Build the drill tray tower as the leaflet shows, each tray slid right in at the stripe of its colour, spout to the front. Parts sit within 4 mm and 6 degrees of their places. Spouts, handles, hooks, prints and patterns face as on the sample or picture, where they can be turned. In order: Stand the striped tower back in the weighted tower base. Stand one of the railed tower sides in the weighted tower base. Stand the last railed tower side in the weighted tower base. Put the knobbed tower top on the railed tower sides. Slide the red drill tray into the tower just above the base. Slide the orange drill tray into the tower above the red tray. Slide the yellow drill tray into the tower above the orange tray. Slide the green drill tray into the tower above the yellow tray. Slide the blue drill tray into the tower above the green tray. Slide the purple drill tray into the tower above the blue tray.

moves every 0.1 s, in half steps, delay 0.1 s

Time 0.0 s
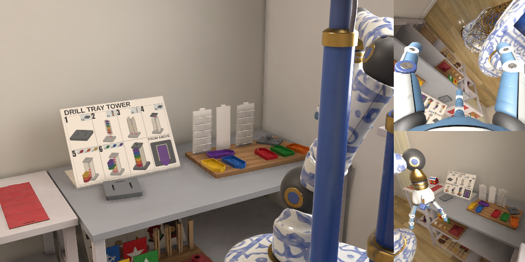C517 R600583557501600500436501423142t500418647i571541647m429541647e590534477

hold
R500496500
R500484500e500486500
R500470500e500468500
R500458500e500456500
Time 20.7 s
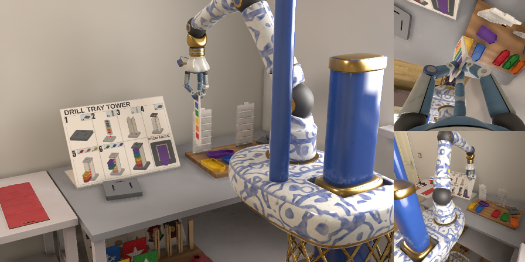C517 R492595674501600500593500537000t500490646i505505645m495505645e534506610

R438516469501460501500
R438516469501460501500i468482468
R437516470500460500500t500497503i501501502m499501502
R435516469500460500500t500500503i499499502m501500502
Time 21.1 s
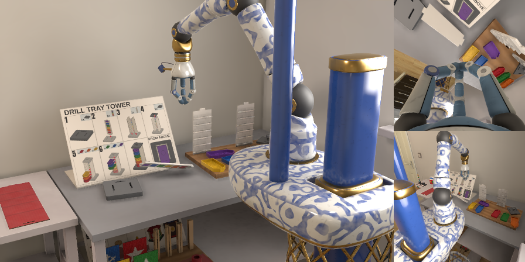C517 R479599667501600500578499562000t500493645i505503645m495503645e529508609

R437516470499460501500t500501502
R438516469499460501500t500504499i497499499m503499499
R438518469500460500500t500508496i490494494m510494494
R449514474501468501500t500505497i493496496m507496496
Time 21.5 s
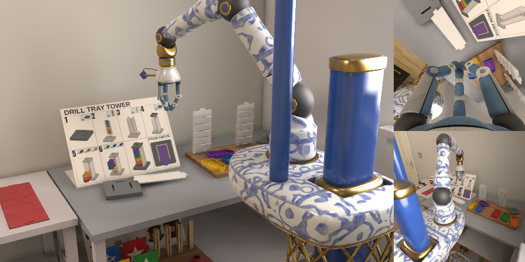C517 R467602661501600500560500580000t500492647i507504648m493504648e524511610

R475506486500484503500
R494500497
Rt500505498
R500500500500500500500
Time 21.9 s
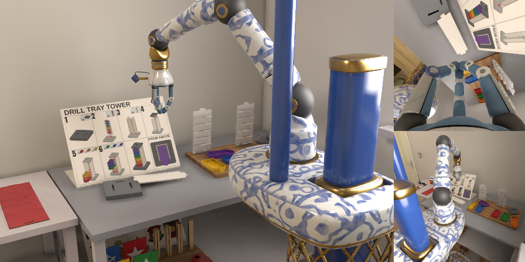C517 R462603659500600500551500586000t500492647i506503648m494503647e521513610

hold
Rt500503497i498499498m501499498
Rt500522483i508505500m492505500
Rt500529476m492505500
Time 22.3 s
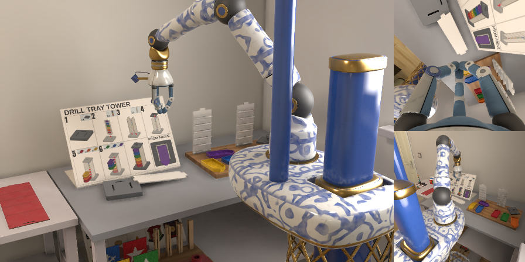C517 R462603659500600500550500586000t500493646i507504647m493504647e521513610

Rt500528475i509504499m491504499
Rt500521472i510504500m489505500
Rt500511481i511506501m488506501
Rt500505484i513507502m487508502
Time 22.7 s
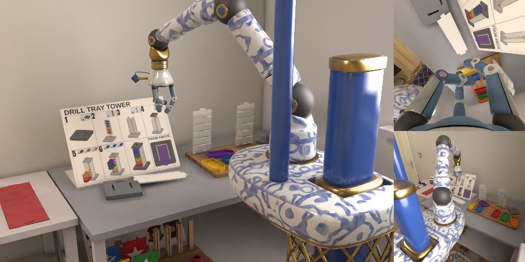C517 R462603659500600500551500586033t500528611i519511647m480512647e521513610

Rt500501493i513508501m486508501
Rt500499496i513508500m486508500
Rt500499497i513507500m486508500
Rt500499496i513508499m486508499
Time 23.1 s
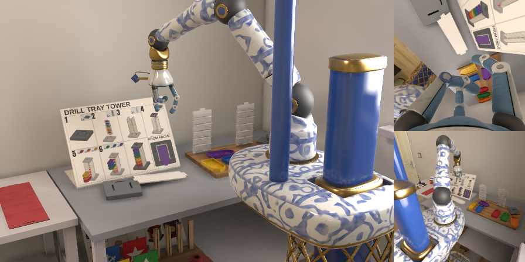C517 R462603659500600500551500586057t500528603i534520648m464521648e521513610

Rt500500496i514508498m488507498
hold
R500500500t500500499m495503499
R489522491501506499500
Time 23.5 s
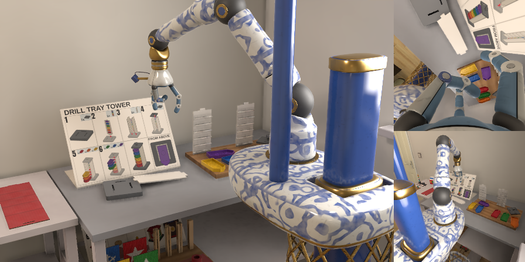C517 R462603659500600500551500586076t500528599i547528647m452527646e521513610

R473554481503516497500t500500501
R459580473504524493500
R455590471504528493500t500500502
R455594469506528494500
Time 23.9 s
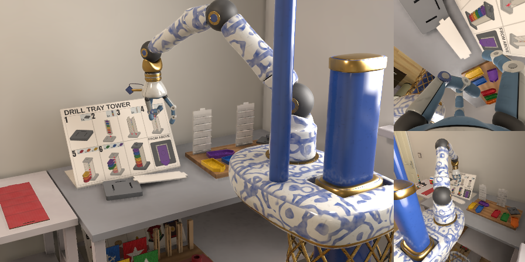C517 R455618654505600502563496578077t500528601i548528646m451528647e512520609

R455596469507528496500t500500502
R454594467509528494500
R454594467509528494500
R455594469509528494500
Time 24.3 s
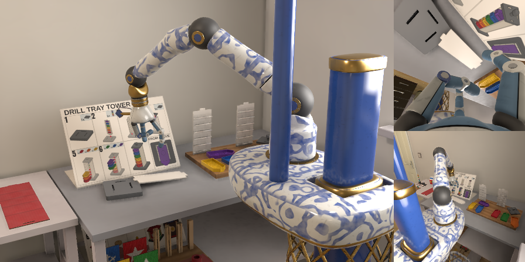C517 R445638647510599506577489563077t500528602i548528646m451528647e499535606

R455592469507528496500
R458582471509524497500
R465570476507520499500
R479544484504514499500
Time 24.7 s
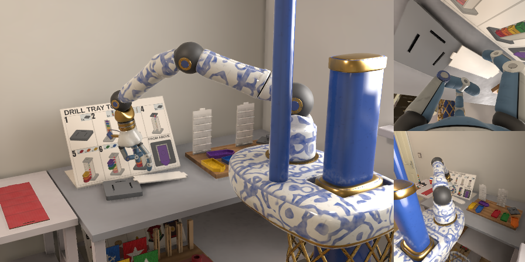C517 R438654642515599509586483549077t500528603i548528646m451528647e491548603

R492518494
hold
hold
hold
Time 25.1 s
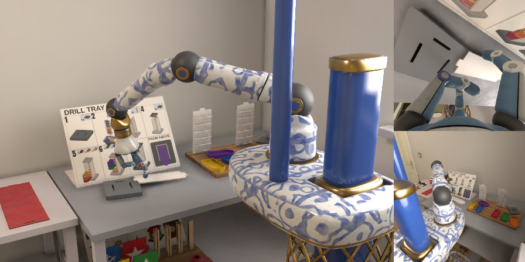C517 R436658641515598509588482545077t500528602i548528646m451528647e488555602

hold
R501508499
R501518499
R501524499501500501500
R500522500
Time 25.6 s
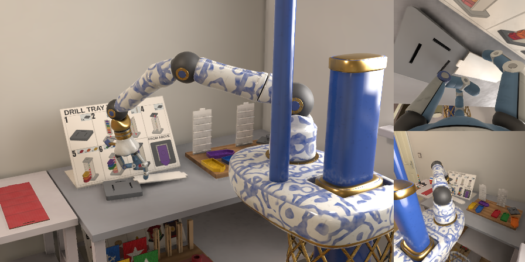C517 R436660641515598509588482545077t500528603i548528646m451528647e488556602

R500522500
R500522500
R503514500499498501500
hold
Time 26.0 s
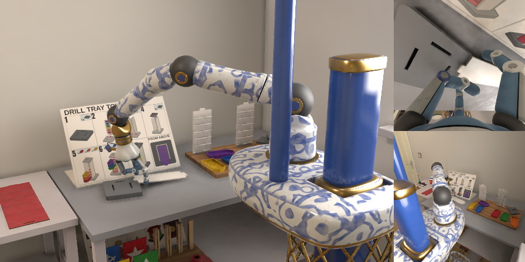C517 R436665640515598510588482545077t500528602i548528646m451528647e487559602

R500498500
hold
Ri491494500m508495500
Ri484491500m516491500
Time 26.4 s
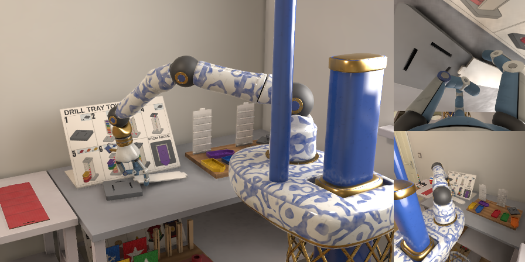C517 R436665640514599509587483546077t500528603i548528646m451528647e487559602

hold
hold
Ri486494499m515493499
Ri485494499m516494499
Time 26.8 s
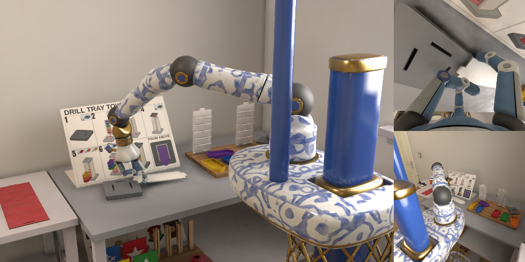C517 R436665640514599509587483546062t500528603i539520647m460520647e487558602

hold
Ri485496498m515496498
Ri485497498m515497498
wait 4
R501494501
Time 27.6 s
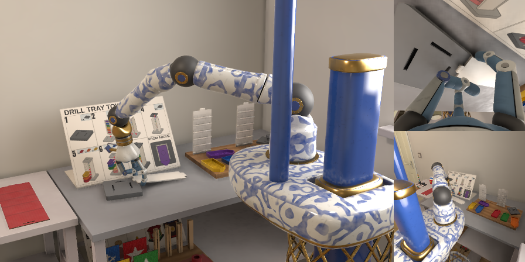C517 R436665640514599509587483546061t500528603i539519648m461519648e487558602

R503484500500500503500
R504476501499500504500
R506470503497500506500
R507462504497500506500
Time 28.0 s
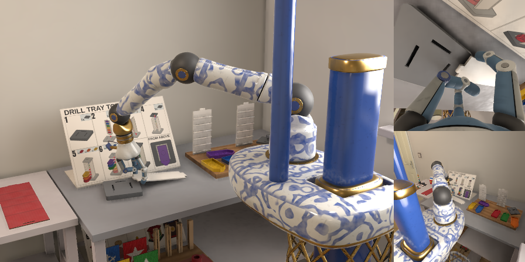C517 R437661641512599509588485546061t500528602i539519648m461519648e489553602

R510458504496500507500
R514454503496500507500
R517454506496500507500
R518454507496500507500
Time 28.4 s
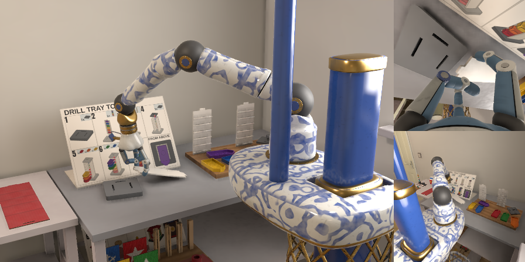C517 R439653641507600506588491546061t500528603i539519648m461519648e493543603

R518456510496500507500
R521456510496500507500
R523456511496500507500
R525458511496500507500
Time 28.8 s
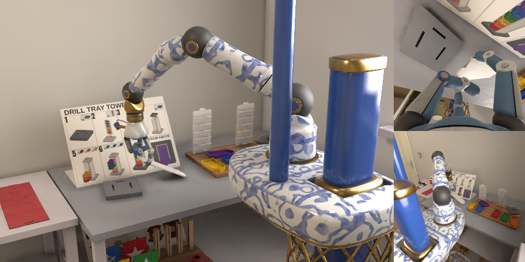C517 R443643643501600503589498546061t500528602i539519648m461519648e499533605

R525460511496500507500
R517462509
R506462503
R500464500
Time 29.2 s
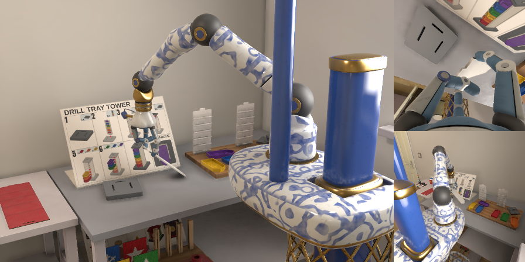C517 R447635645497600501589502546061t500528603i539519648m461519648e505527606

R500470500
R500482500
hold
hold
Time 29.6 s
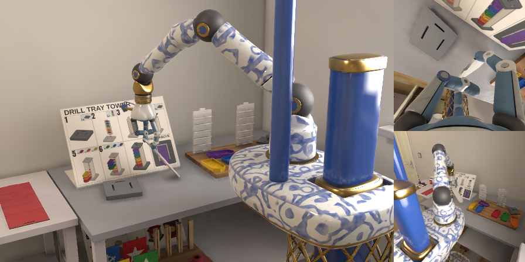C517 R446630645497600501589502546061t500528602i539519648m461519648e506525605

hold
R504478490
R507456479
R509442466500496500500
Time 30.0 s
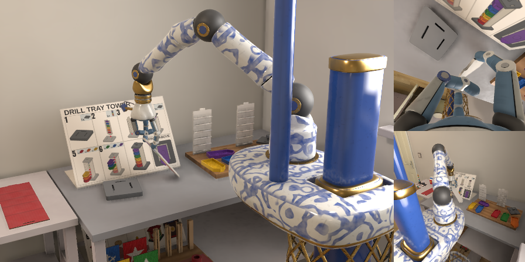C517 R447627644497600501589502546061t500528602i539519648m461519648e508522603

R507444456500490497500
R503454446500480497500
R500468441500470497500
R497482441501464499500
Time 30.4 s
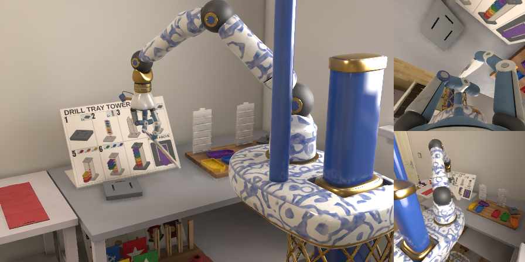C517 R448617634498600501583501555061t500528603i539519648m461519648e513516597

R495494443500462500500
R493500445499462499500
R495500446500464497500
R495502446500464497500
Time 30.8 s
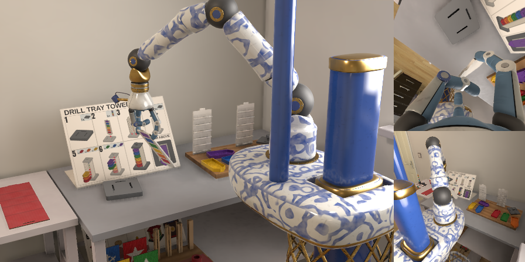C517 R447616622498600501565501576061t500528602i539519648m461519648e514514594

R495502446500462500500
R495502446500462500500
R495500446499464499500
R495500446500464497500
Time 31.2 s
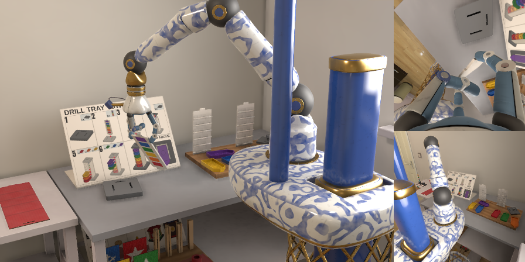C517 R446616611499600501543500590061t500528603i539519648m461519648e515513591

R495500446501464499500
R495502446500462500500
R495502446499464499500
R495502446499464499500
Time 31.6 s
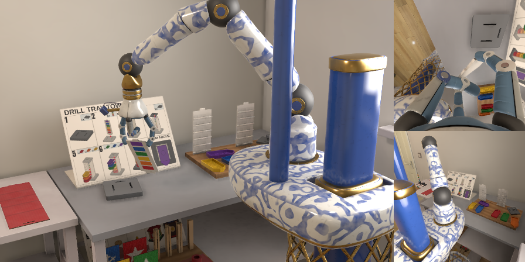C517 R444617600499600501517500599061t500528602i539519648m461519648e515513588

R495500446500464500500
R495500446500462500500
R493500448500462500500
R493502445499462499500
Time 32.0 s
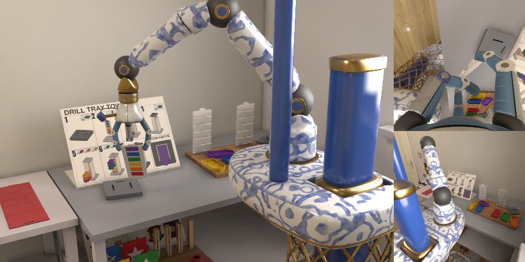C517 R443617588500600500490500600061t500528603i539519648m461519648e514513585

R495500449499466499500
R497500469500478500500
hold
R501500499500500500500
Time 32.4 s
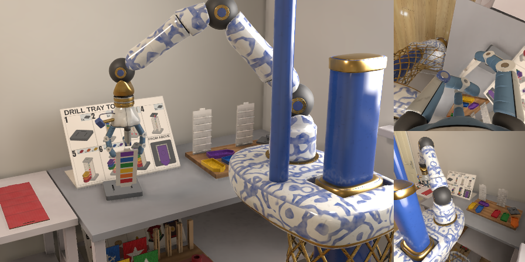C517 R442617580500600500471500596061t500528602i539519648m461519648e513514584

hold
R500500500
R496508501
R493520501
